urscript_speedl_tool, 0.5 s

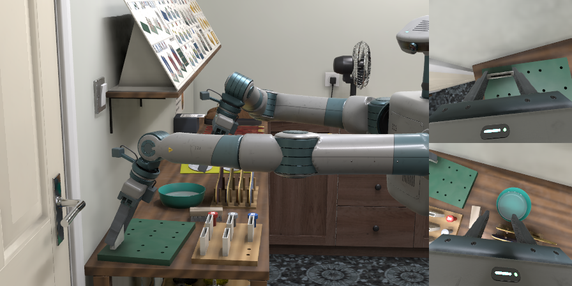R -38 497 1894, -42 91 -1, -2 0 100, 64. L -252 588 1553, -42 90 9, 20 0 98, 68. Base. Camera 1446, 0 22 98, 100 1 0

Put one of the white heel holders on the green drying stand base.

speedl(in_tool([0.001, 0.000, 0.001, 0.00, 0.00, 0.00]), a=5) # right
rq_move(127) # right
speedl(in_tool([0.006, -0.001, -0.013, 0.00, 0.00, 0.00]), a=5) # left
rq_move(140) # left
set_base([0.000, 0.000, 0.000])
